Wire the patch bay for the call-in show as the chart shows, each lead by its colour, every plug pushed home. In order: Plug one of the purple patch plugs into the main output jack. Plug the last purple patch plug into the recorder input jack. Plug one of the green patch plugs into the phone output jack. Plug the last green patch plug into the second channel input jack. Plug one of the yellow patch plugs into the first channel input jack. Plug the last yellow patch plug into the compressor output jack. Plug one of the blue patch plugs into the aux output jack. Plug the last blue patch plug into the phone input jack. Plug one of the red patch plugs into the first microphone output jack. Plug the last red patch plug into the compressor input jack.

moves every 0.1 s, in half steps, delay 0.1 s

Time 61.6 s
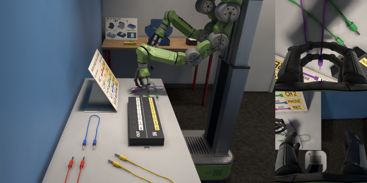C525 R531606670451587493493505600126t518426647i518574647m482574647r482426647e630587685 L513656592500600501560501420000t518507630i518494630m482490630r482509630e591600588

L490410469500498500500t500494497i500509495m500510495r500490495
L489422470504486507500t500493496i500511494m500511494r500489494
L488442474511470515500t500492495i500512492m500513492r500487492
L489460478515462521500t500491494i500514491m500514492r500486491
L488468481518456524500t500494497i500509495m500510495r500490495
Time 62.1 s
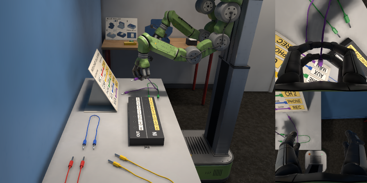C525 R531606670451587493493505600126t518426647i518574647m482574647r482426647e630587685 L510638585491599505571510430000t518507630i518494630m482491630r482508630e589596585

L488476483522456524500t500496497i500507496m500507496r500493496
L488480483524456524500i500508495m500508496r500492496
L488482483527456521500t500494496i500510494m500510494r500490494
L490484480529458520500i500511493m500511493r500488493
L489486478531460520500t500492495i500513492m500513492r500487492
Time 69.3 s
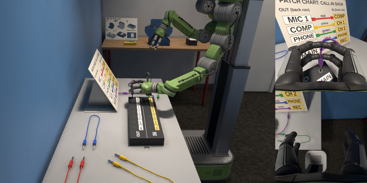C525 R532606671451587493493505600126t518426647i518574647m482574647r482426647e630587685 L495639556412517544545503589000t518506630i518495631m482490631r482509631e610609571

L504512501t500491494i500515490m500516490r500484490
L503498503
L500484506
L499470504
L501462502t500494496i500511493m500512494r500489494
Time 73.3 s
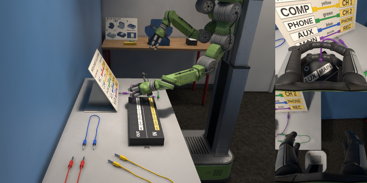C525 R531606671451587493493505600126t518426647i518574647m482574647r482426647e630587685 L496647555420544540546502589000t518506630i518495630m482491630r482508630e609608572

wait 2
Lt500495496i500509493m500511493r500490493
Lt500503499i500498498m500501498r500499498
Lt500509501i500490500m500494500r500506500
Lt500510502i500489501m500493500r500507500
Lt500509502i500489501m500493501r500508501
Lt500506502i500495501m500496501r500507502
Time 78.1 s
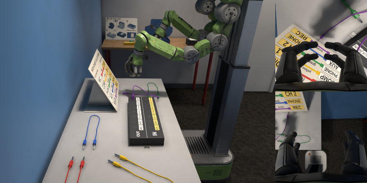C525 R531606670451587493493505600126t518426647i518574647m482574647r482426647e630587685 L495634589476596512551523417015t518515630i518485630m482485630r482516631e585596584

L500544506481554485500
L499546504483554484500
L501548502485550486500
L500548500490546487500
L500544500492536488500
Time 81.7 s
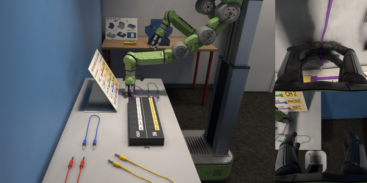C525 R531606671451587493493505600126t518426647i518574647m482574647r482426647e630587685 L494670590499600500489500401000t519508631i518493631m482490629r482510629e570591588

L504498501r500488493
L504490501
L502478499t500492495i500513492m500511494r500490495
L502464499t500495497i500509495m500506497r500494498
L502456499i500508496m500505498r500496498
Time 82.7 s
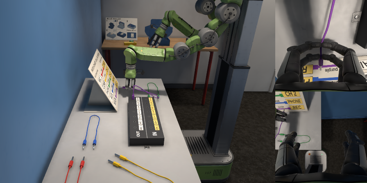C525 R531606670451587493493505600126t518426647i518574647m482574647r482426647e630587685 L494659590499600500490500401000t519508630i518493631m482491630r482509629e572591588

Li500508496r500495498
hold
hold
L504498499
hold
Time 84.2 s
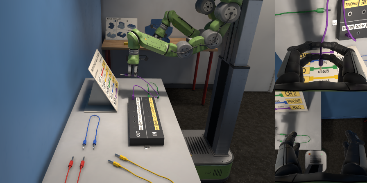C525 R531606671451587493493505600126t518426647i518574647m482574647r482426647e630587685 L499631581497600501491500400000t519507631i518493631m482491630r482509629e575588584

L522456464509458516500
L520466469512450519500i500517489r500487492
L516476472517448520500
L514482472519448519500t500491494i500515491m500511493r500489494
L513484473520448519500i500513492m500510495r500490495
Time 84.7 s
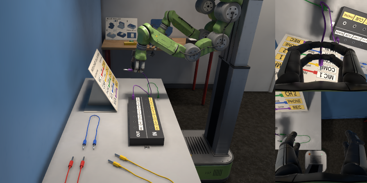C525 R532606670451587493493505600126t518426647i518574647m482574647r482426647e630586685 L503621572479598507531513406000t519507631i518493631m482491630r482509629e585591579

L513486475522448518500i500515490m500512493r500489493
L513490475524450518500t500489493i500516489m500513492r500487492
L511490476525452519500i500517488m500514491
L511492476529452518500
Re498498501 L511492476531454518500e538526494
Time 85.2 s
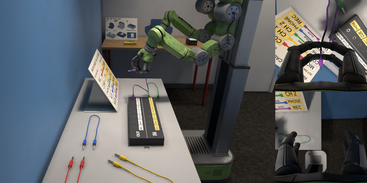C525 R531606670451587493493505600126t518426647i518574647m482574647r482426647e630586685 L505618565458590513565539435000t518507631i518493631m482491630r482509629e596596576

L511492474532456515500
L511494474534456515500
L510494472536456516500
L510494472538458515500
L510494472540460515500
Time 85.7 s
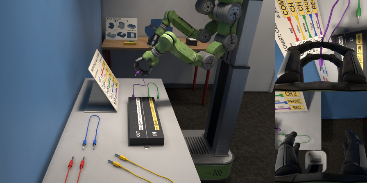C525 R531606670451587493493505600126t518426647i518574647m482574647r482426647e630586685 L507616558440578519575563481000t518507631i518493631m482492630r482509629e607601575

L512494471542462514500
L511494469544464514500
L511492467546466513500t500489492
L513492467546468513500
L515492466548468512500
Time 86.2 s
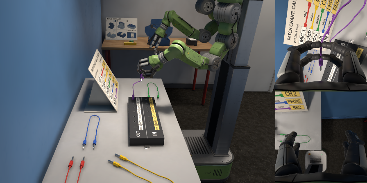C525 R531606670451587493493505600126t518426647i518574647m482574647r482426647e630586685 L509614550424561524565568533000t518507631i518493631m482492630r482509629e615604576

L515496466550470512500
L514498464550474512500
L515504462552476511500
L517506461554478511500
L517512461554480511500
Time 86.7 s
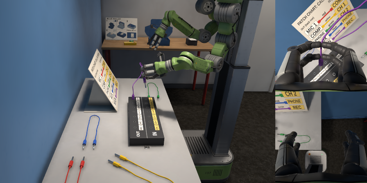C525 R531606670451587493493505600126t518426647i518574647m482574647r482426647e630586685 L512614540413540527546548575000t518507631i518493631m482492630r482509629e620606576

L516520464554482511500
L515530466555484510500
L513538469553486509500
L512550477542490508500
L508558485531494505500
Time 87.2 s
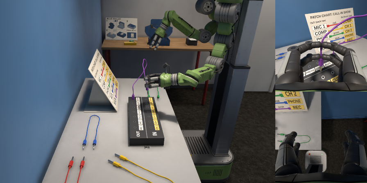C525 R531606670451587493493505600126t518426647i518574647m482574647r482426647e630586685 L515621531406519529531508595000t518507631i518493631m482492630r482509629e621608574

L506554492516498503500t500492495i500513492m500509495r500491495
L504540499t500494497i500509495m500506497r500495498
L503522503
L501508504499498498500r500494497
hold
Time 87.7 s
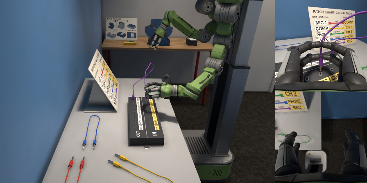C525 R531606670451587493493505600126t518426647i518574647m482574647r482426647e630586685 L516632529405514529529498596000t518508632i518493632m482491630r482509630e620609572

hold
hold
hold
hold
hold
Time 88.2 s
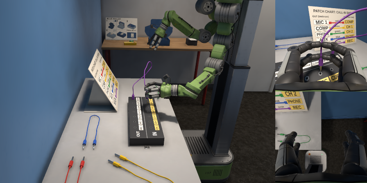C525 R531606670451587493493505600126t518426647i518574647m482574647r482426647e630586685 L516632529405514529529498596000t518508632i518493632m482491630r482509630e620609573

L503500501
L503510501
L501520502
L501524502
L502522499
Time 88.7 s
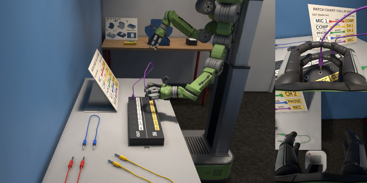C525 R531606670451587493493505600126t518426647i518574647m482574647r482426647e630586685 L516635530405514529529498596000t518508632i518493632m482491630r482509630e620610572

L502518499
L503516501
L505516503
L508514500
L508508500
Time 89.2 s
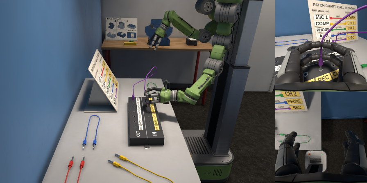C525 R531606670451587493493505600126t518426647i518574647m482574647r482426647e630586685 L516640529405514529529498596000t518508632i518493632m482491630r482509630e619610571

hold
hold
hold
hold
L503504503496500487500
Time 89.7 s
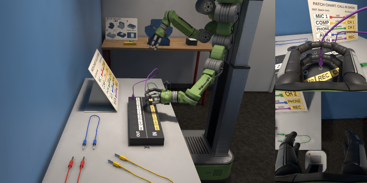C525 R531606670451587493493505600126t518426647i518574647m482574647r482426647e630586685 L517641529405514529529498596000t518508632i518493632m482491630r482509630e620610571

L505512503492502475500
L505520503490502469500
L505526503490500469500t501493495i500511493m500508495r500492495
L501524502492500473500t501492494i500513492m500510494r500491494
L501528502495500478500t500491494i500514491m500511493r500489493
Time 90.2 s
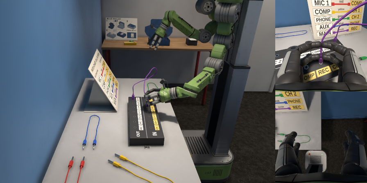C525 R532606671451587493493505600126t518426647i518574647m482574647r482426647e630586685 L517644529411536527529499596000t518507632i518493632m482491630r482509630e620609572

L503530503498500486500t500490493i500515490m500512492r500487492
L504524501t500489492i500517488m500514491r500486491
L505518503r500485491
hold
L505508503
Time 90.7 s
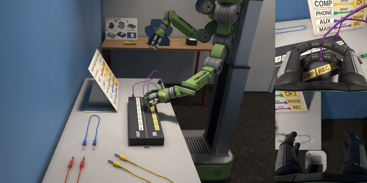C525 R532606671451587493493505600126t518426647i518574647m482574647r482426647e630586685 L516647529413542526528499596000t518507631i518493631m482491630r482509630e619608572

L505504503
L504502501
Lm500515490
L504502501499500498500
hold
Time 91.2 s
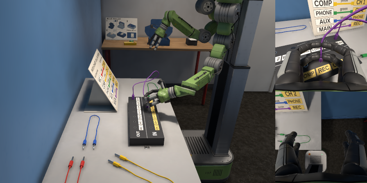C525 R531606670451587493493505600126t518426647i518574647m482574647r482426647e630586685 L517647529414543526529499596000t518507631i518493631m482491630r482509631e619608572

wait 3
Lt501493494i500511492m500510493r500490493
Lt501502498i500500497m500501498r500499498
Lt500507499i500492499m500494500r500505500
Lt500508500i500491500m500493500r500507500
Lt500508501i500491501m500493501r500507501
Lt500505501i500496501
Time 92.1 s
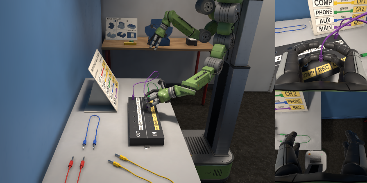C525 R532606670451587493493505600126t518426647i518574647m482574647r482426647e630586685 L517647529414544526528499596012t518514630i518486630m482486630r482514630e619608572

Lt500502500i500499500m500499500r500501500
L504496501t500499500
L514488498
L525480494
L533474492t500499500
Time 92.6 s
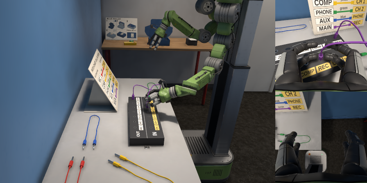C525 R531606670451587493493505600126t518426647i518574647m482574647r482426647e630586685 L519646529414544526528499596016t518516631i518484631m482484630r482516631e620608573

L535472491
L522480495
hold
L503498501
hold
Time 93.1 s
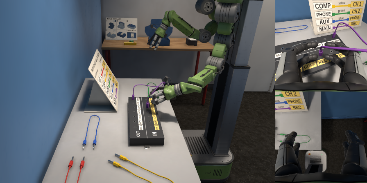C525 R531606670451587493493505600126t518426647i518574647m482574647r482426647e630586685 L524642527414544526528499596016t518516631i518484631m482484630r482516631e622608574

L504498501
L518490497t500499499
L535480491
L546476488
L548474487
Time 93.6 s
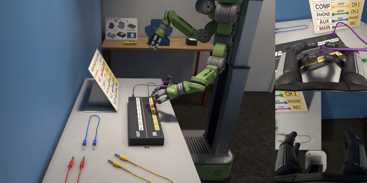C525 R531606670451587493493505600126t518426647i518574647m482574647r482426647e630586685 L527640526414544526528499596016t518516631i518484631m482484630r482516631e623608575

L531484492t500499500
L511492496
hold
hold
L504498501t500503500i500497500m500497500r500503500
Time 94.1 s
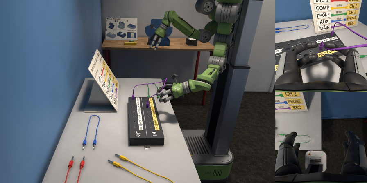C525 R531606670451587493493505600126t518426647i518574647m482574647r482426647e630586685 L533637524414544526528499596015t518515631i518484631m482484630r482516631e625607576

L506498500t500510500i500492500m500492500r500508500
L510498499t500518499i500487500m500487500r500513500
L512496498t500523503i500483505m500483505r500517505
L516496497t500521504
L520496496t500515504
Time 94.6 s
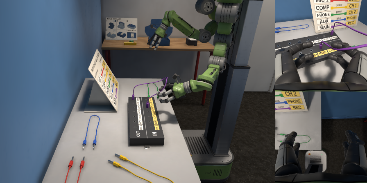C525 R531606670451587493493505600126t518426647i518574647m482574647r482426647e630586685 L535637524414544526528499596043t518532631i518473632m482473631r482527632e625607576

L524494495t500508502
L525494494t500497501
L524496495t500491500
L520496496t500491500
L512496498t500494500
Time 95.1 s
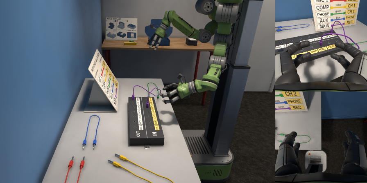C525 R532606670451587493493505600126t518426647i518574647m482574647r482426647e630586685 L540636522414544526528499596061t518542636i518465635m482465635r482535635e626607576

hold
hold
hold
hold
hold
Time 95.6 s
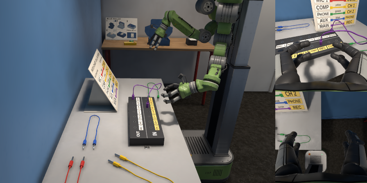C525 R531606670451587493493505600126t518426647i518574647m482574647r482426647e630586685 L542636522414544526528499596055t518536636i518465635m482465635r482535635e626607576

L501500502
hold
hold
hold
hold
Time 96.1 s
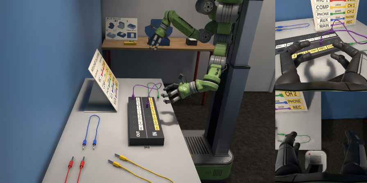C525 R531606670451587493493505600126t518426647i518574647m482574647r482426647e630586685 L542636522414544526529499596055t518536636i518465635m482465635r482535635e626607576

hold
hold
hold
L493478513502502499500t500499499i500501498m500501498r500499498
L486458528505506496500t500494495i500506495m500506495r500494495
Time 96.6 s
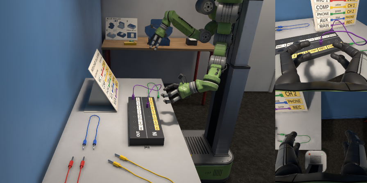C525 R531606670451587493493505600126t518426647i518574647m482574647r482426647e630586685 L542636522414544526529499596055t518536636i518465635m482465635r482535635e626607576

L475442548503510491500t500488495i500511495m500512495r500488495
L465436563500514485500i500511497m500511497r500489497
L458442574489520478500i500510499m500510499r500490499
L457456576480524471500i500511500m500510500r500493500
L457474570476528463500t500495500i500505500m500505500r500495500
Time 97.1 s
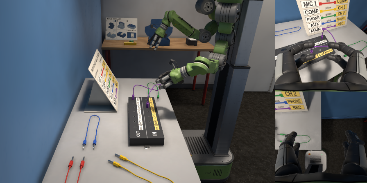C525 R532606670451587493493504600126t518426647i518574647m482574647r482426647e630586685 L534623535422553534538496593032t518524631i518477631m482477630r482523631e625603577

L460486561473528460500t500496500i500505500m500505500r500495500
L466494552471528461500r500496500
L472498553470528463500t500497500
L476502558469532468500t500496500
L481506567470536472500t500499499i500502499m500502499r500498499
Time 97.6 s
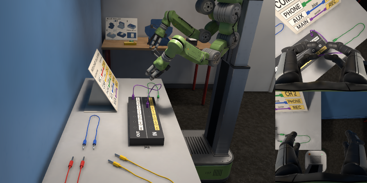C525 R531606670451587493493504600126t518426647i518574647m482574647r482426647e630586685 L524621552458586530561502579019t518519631i518484631m482484630r482516631e612595573

L483512581476538478500t500497498i500507497m500507497r500493497
L487518592485538484500t500499500i500501500m500501500r500499500
L492528597489538491500t500497499i500504498m500504498r500496498
L501540596489536497500t500499502i500496502m500496502r500504502
L508554587486540502500t500500501i500497501r500503501
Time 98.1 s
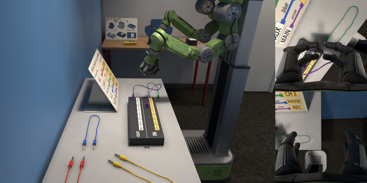C525 R531606670451587493493504600126t518426647i518574647m482574647r482426647e630586685 L521627575482595524585503553011t518515629i518488629m482488629r482512629e603592578

L513564576484542501500
L513572557479544494500
L511574536476544489500
L510570518477542486500
L511562509479536488500
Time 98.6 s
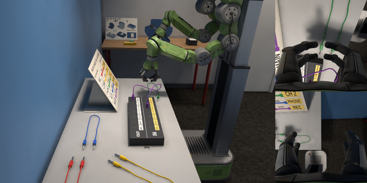C525 R531606670451587493493505600126t518426647i518574647m482574647r482426647e630586685 L524645590494599510599504515015t518516631i518485630m482484631r482515630e604598585

L509550503483524493500
L509538501489512499500
L506520500
Le498518501
L501498502500500500500
